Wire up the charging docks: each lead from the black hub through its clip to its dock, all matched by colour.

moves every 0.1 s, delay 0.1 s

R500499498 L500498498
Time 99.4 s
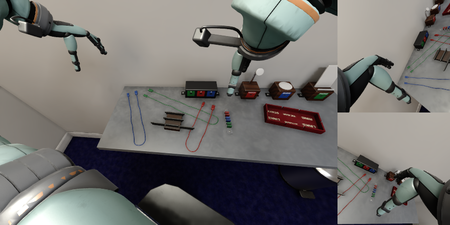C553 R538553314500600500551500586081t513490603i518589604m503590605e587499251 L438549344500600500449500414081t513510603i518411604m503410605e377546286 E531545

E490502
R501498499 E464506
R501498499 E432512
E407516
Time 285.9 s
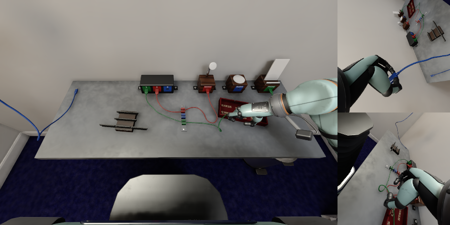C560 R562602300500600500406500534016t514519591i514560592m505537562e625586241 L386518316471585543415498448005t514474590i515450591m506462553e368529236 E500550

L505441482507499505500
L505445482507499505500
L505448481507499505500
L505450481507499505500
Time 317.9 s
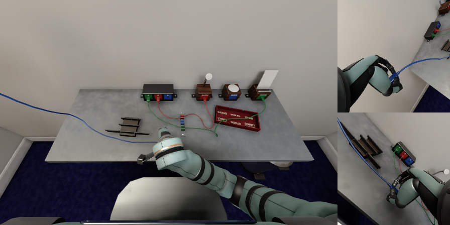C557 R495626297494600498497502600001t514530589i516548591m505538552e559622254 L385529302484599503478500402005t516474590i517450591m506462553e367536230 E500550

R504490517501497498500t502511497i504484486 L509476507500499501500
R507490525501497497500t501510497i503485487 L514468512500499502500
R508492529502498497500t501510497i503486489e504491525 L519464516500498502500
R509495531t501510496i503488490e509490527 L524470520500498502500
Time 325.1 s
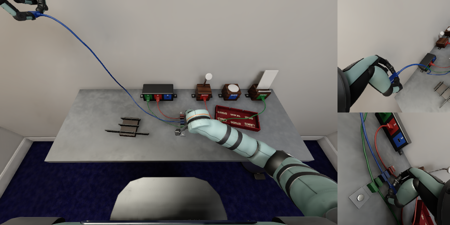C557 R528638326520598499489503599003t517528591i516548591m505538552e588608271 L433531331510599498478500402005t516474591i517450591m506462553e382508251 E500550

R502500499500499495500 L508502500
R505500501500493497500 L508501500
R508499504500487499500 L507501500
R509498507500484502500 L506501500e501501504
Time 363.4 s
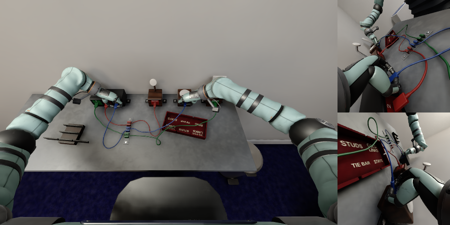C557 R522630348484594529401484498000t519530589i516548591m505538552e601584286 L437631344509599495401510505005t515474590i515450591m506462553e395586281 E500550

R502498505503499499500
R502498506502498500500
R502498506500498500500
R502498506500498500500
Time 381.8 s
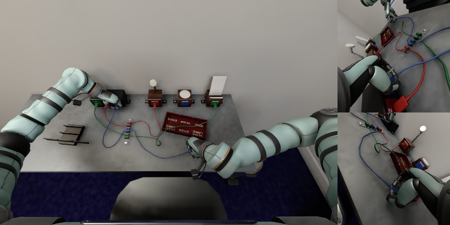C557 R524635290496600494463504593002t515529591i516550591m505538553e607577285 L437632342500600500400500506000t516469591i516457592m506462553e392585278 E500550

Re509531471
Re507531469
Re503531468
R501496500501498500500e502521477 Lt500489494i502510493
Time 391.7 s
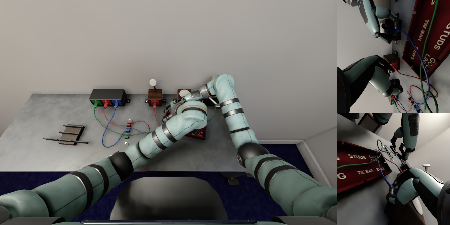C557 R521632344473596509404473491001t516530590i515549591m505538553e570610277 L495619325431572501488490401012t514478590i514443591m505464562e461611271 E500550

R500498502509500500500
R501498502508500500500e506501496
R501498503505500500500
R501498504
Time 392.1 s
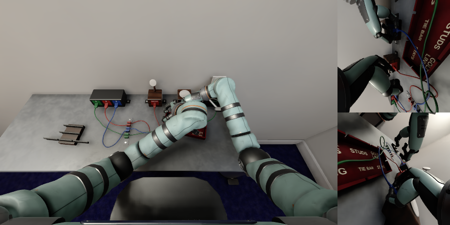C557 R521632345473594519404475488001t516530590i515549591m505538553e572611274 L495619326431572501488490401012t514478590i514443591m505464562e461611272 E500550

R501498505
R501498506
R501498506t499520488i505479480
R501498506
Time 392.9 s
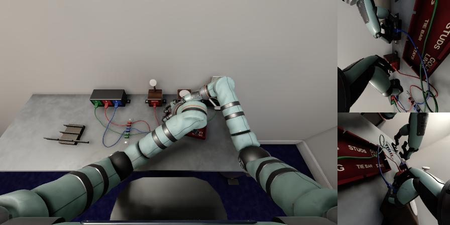C557 R521632347473594520404475487001t518530591i516549590m505538553e572610276 L495619326431572501488490401012t514478590i514443591m505464562e461611272 E500550

hold
R502499499
hold
hold
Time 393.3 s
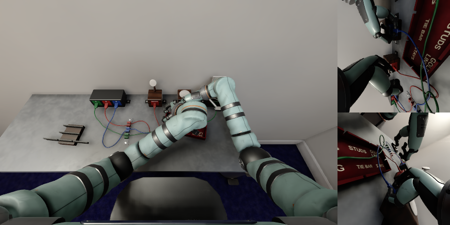C557 R521631346472594520404475487001t518530591i515549590m505538553e572610275 L495619325431572501488490401012t514478590i514443591m505464562e461611271 E500550

R500498499500500500500i505480485
hold
hold
hold
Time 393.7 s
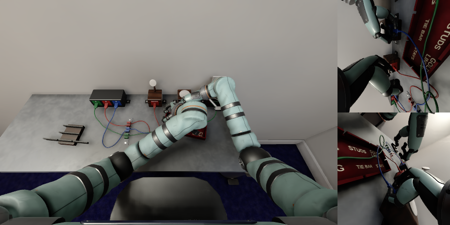C557 R521631346472594519404474487001t518530591i515549590m505538553e572610274 L495619325431572501488489401012t514478590i514443591m505464562e461611271 E500550

R499498499
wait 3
Rt500521484i504481486
Rt499511493i502490494
Rt500499500i500499500
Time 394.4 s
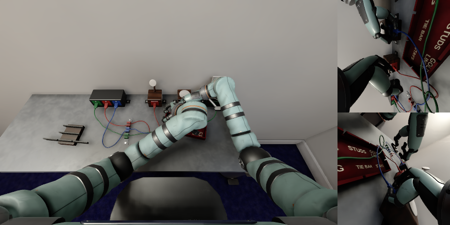C557 R521631346472594519404474487001t518530591i515549590m505538553e572610274 L495619325431572501488489401012t514478590i514443591m505464562e461611271 E500550

Ri500501500
Rt500499500i500502500
Rt500498500i500503500
Rt500497500i500503500
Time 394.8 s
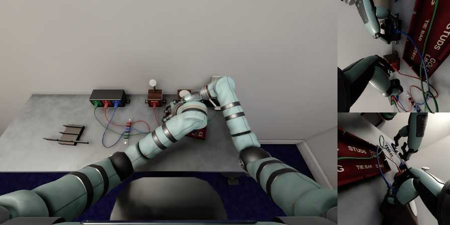C557 R521631346472594519404474487004t518528591i515550590m505538553e572610275 L495619325431572501488489401012t514478590i514443591m505464562e461611271 E500550

hold
Rt498498499m500499504
Ri499500501m500500505
Rt497500499m500500505
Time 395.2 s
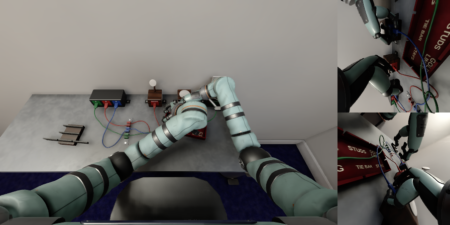C557 R521631346472594519404474487007t517525591i515553591m505537555e572610274 L495619325431572501488489401012t514478590i514443591m505464562e461611271 E500550

Ri500500501m500500505
Rm500499503
R500499498m500499503
R501500498499501498500m500500502
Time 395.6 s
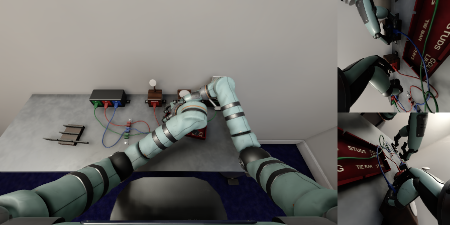C557 R521631346472594519404474487007t515525590i515553592m505537560e572611274 L495619325431572501488489401012t514478590i514443591m505464562e461611271 E500550

R501500498498501497500
R501499497498501498500
R500499497499501498500
R499499497499501498500
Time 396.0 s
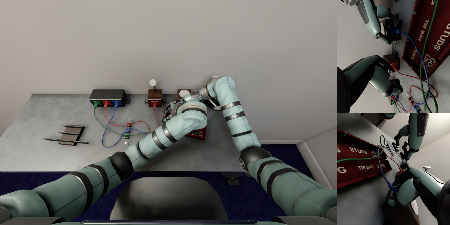C557 R522632345476595517403477490007t515525590i515553592m505537562e573610274 L495619325431572501488489401012t514478590i514443591m505464562e461611271 E500550

R499498497498500498500
R499499497498500498500
R499499497499501498500
R499499497499501498500
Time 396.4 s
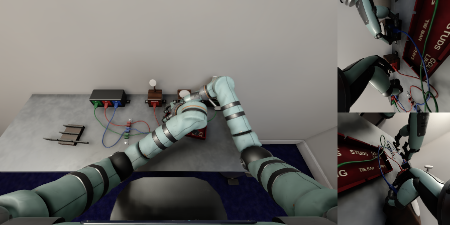C557 R521632344479596515402480491007t515525590i515553592m505537562e573610275 L495619325431572501488489401012t514478590i514443591m505464562e461611271 E500550

R499499497498501497500
R499498497498501497500
R499498498498500497500
R500499498498500497500
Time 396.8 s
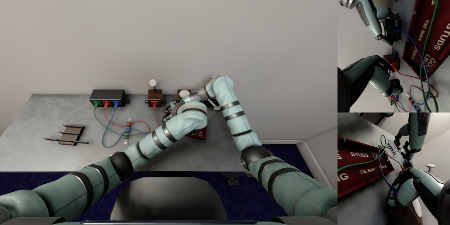C557 R521632343483598513402484493007t515525590i515553592m505537562e573609275 L495619325431572501488489401012t514478590i514443591m505464562e461611271 E500550

R500499498498501497500
R499499498498501497500
R499498498498501497500
R499498498498501497500
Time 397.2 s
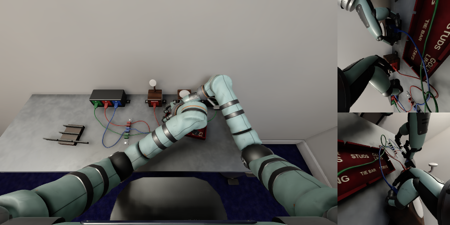C557 R522633343487599510401488494007t515525590i515553592m505537562e574609276 L495619325431572501488489401012t514478590i514443591m505464562e461611271 E500550

R499499498498501498500
R499499498498501498500
R499499497498500497500
R499499497498500497500
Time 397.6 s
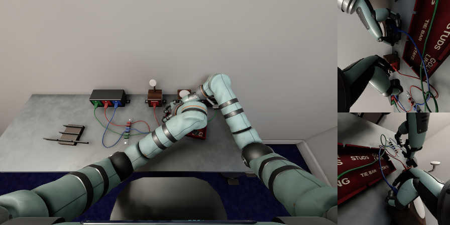C557 R522633342491599507400491496007t515525590i515553592m505537562e574608278 L495619325431572501488489401012t514478590i514443591m505464562e461611271 E500550

R499499498498501497500
R499498498498501497500
R499498498498500497500
R499499498498500497500
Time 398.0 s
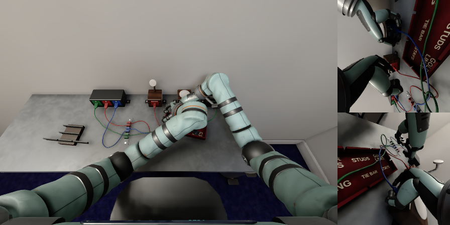C557 R522633341496600504400496497007t515525590i515553592m505537562e574607279 L495619325431572501488489401012t514478590i514443591m505464562e461611271 E500550

R499499498497501497500
R499499498497501497500
hold
R499498499500500499500
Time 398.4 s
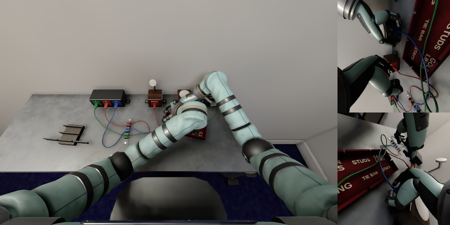C557 R522633341500600500400500498007t515525590i515553592m505537562e574606280 L495619325431572501488489401012t514478590i514443591m505464562e461611271 E500550

hold
hold
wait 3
R499498498
hold
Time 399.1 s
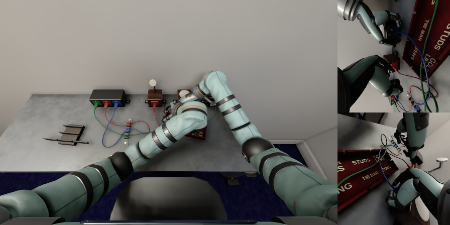C557 R521633341500600500400500498007t515525590i515553592m505537562e574606280 L495619325431572501488489401012t514478590i514443591m505464562e461611271 E500550

hold
R499499499i500499500
R499498500t499505500i500495500
R498498500
Rt500504500i501495500
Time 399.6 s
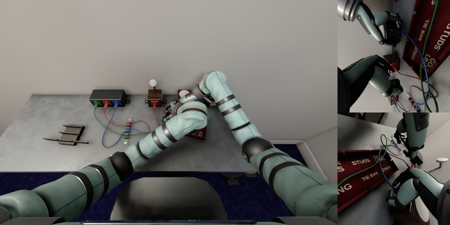C557 R521633341500600500400500498002t514528590i515550592m505537562e574606280 L495619325431572501488489401012t514478590i514443591m505464562e461611271 E500550

Ri501495500
Rt500498500i500499499
Rt501506496i501492495m500500499
Rt502513493i503487492m500500497
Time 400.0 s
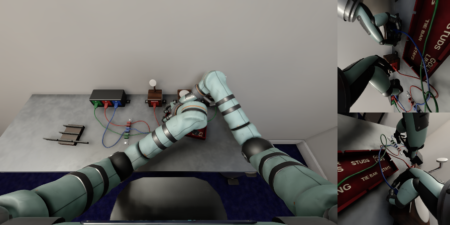C557 R521633341500600500400500498000t515529590i516546591m505537562e574606280 L495619325431572501488489401012t514478590i514443591m505464562e461611271 E500550

Rt502514492i503487492
Rt501513494m500500497
R500498500t501510496i502491495m500500497
R500497500499500500500t501510495
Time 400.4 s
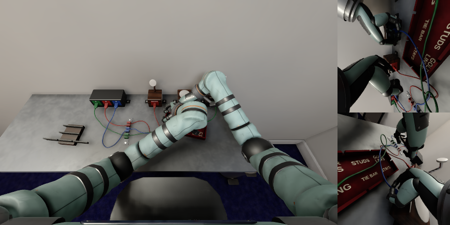C557 R521633341500600500400500498000t516532589i516544591m505537558e574606280 L495619325431572501488489401012t514478590i514443591m505464562e461611271 E500550

R500496501498500500500t501511494i503488493m500500497
R500496502497500500500t501514492i503486491
R501496502t501516490i503484489m500500498
R501496503498500500500t501517489i504484488m500500498
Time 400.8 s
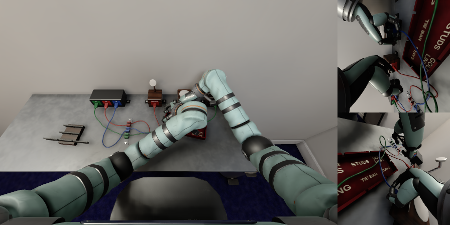C557 R521632341500600496400500498000t516532590i516544592m505537555e574604282 L495619325431572501488490401012t514478590i514443591m505464562e461611271 E500550

R500496505498500500500t502518489i504483487m500501498
R500497506t502518488i504483486m500501499
R500498507t501519488i504482486
R501498508t501519487i505481485
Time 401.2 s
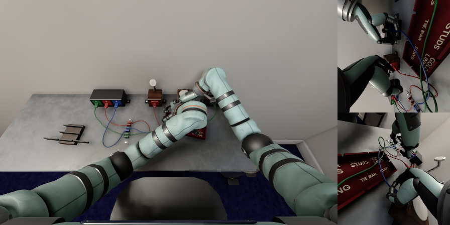C557 R521632343500600495400500498000t518533590i516544592m505538553e573603285 L495619326431572501488490401012t514478590i514443591m505464562e461611272 E500550

R501498508t501520486i505481484
R501498507t500518488i504482486
R501498507
Rt500516490i504484488m500500501
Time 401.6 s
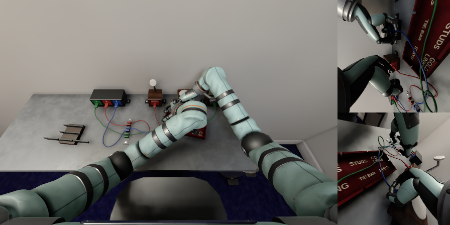C557 R521632344500600495400500497000t518533590i516544592m505538553e573603286 L495619326431572501488490401012t514478590i514443591m505464562e461611273 E500550

R500498505t499513492i503486490
R500498502t498511494i502489493m500499502
R500498500t498508496i501491495m500499502
Rt498505498i501494497m500499503
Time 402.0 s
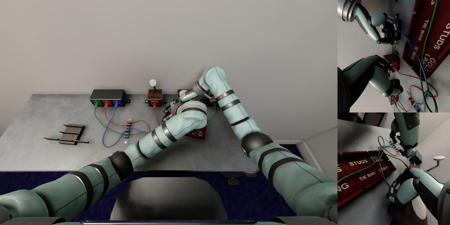C557 R521632343500600495400500498000t517532591i517544592m505537555e573603284 L495619326431572501488489401012t514478590i514443591m505464562e461611272 E500550

hold
Rm500500502
hold
Rt498504498i501496497m500500502 L495498499500502499500t500503500i500498500
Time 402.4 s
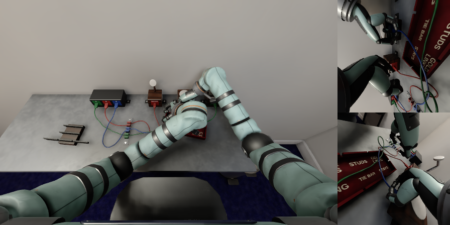C557 R521631343500600495400500498000t517532591i516544593m505536558e573603284 L495619325431572501488490401012t514478590i514443591m505464562e461611271 E500550

R501499500t498498499i500504498 L487496498500505496500
Rt497490499i498512499m500500504 L478494497500508494500t500502500
Rt497487501i498514500 L470492496500510492500
Rt498487501i498513500 L464491496499512491500
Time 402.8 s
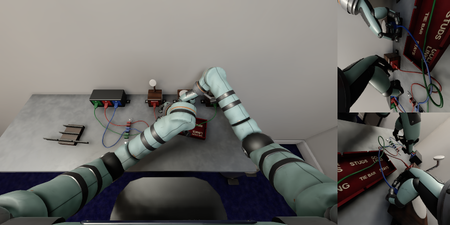C557 R522632342500600495400500498008t515524590i515554592m505536561e573603284 L486617324438578508476491403016t514480590i514441591m505464562e448614271 E500550

R499498498t499494500i499506500 L459490495498514490500e436497505
R499494494 L456490493498515489500
R499487488t500501499i500499500e503502497 L455491492497515489500
R504480484501502500500t500501500e509503493 L455492492496515489500
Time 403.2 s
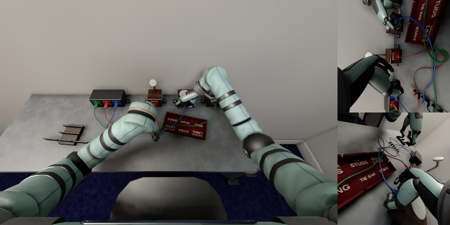C557 R522629340500600495400500498017t514519590i514560591m505536562e575604282 L469614322454587518453494412016t514480590i514441591m505464562e418610271 E500550

R511474481502504500500e519503490 L454494491495514489500
R520473478503507500500 L454496490494513490500
R526475476503508500500 L455498489494513490500e445474455
R533480476502508500500 L456498489495513491500e455475451
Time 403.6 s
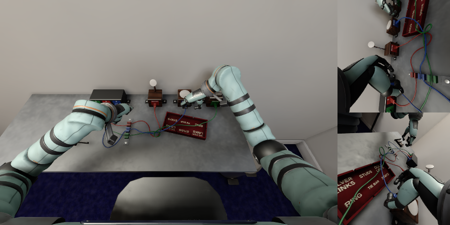C557 R529618331500600500400500507016t514519591i514559591m505536562e586605276 L450614318473594518435495424016t514480590i514441591m505464562e388597257 E500550

R538485476500509500500 L456498488494513491500e464473452
R541489476499509500500 L456499489493513491500e473474458
R541490476499509500500 L457499490494512492500e481477465
R540491477499508500500 L461498491495511493500e486481473
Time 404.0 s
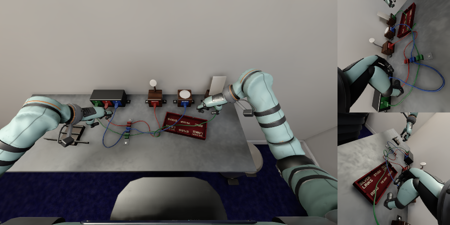C557 R546613321500600500402500521016t514519591i514559591m505536562e601604264 L431614314489599512421499439016t514480590i514441591m505464562e375586238 E500550

R538490479500507500500 L466498492495509495500e491485482
R532492482499507500500 L473499493495508496500
R525494486499505500500 L480499495496506497500
R516496491500503500500 L487499496497504498500
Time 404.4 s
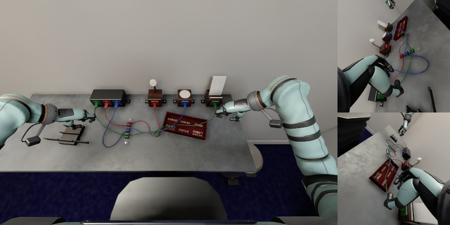C557 R560610313500600500405500530016t514519591i514559591m505536562e611602253 L418614311497600506414501449016t514480590i514441591m505464562e372581232 E500550

R507497496 L494499498
L499499499
hold
hold
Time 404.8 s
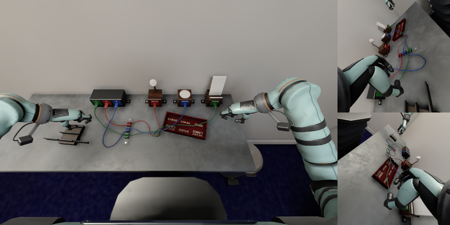C557 R561610312500600500405500531016t514519591i514559591m505536562e612601251 L417614311498600505413501451016t514480590i514441591m505464562e372580231 E500550

hold
R501499499
R502499499
hold
hold
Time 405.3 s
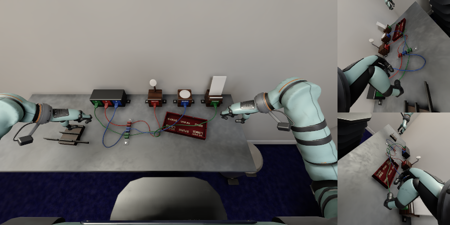C557 R562610312500600500405500531016t514519591i514559591m505536562e612601251 L417614311498600505413501451016t514480590i514441591m505464562e372580232 E500550

hold
hold
hold
hold
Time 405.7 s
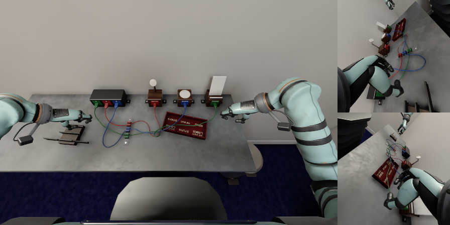C557 R562610312500600500405500531016t514519591i514559591m505536562e612601251 L417614311498600505413501451016t514480590i514441591m505464562e372580232 E500550

hold
hold
hold
hold
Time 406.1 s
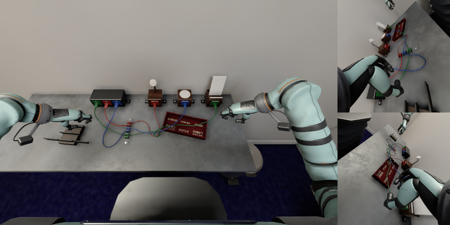C557 R562610312500600500405500531016t514519591i514559591m505536562e612601251 L417614311498600505413501451016t514480590i514441591m505464562e372580232 E500550

done
